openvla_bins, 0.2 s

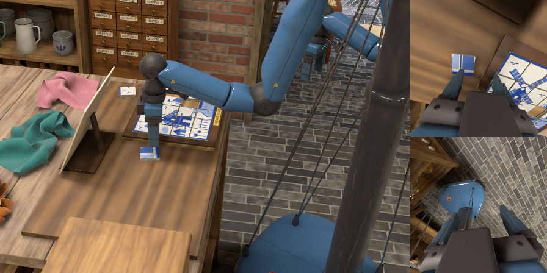R 383 -228 2025, -5 83 56, 57 -43 70, 94. L -149 -4 1651, -5 82 57, -5 -57 82, 66. Base. Camera 983, 5 -83 -56

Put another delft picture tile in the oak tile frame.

128 128 128 128 128 128 255 124 143 111 128 122 126 178 128 128 128
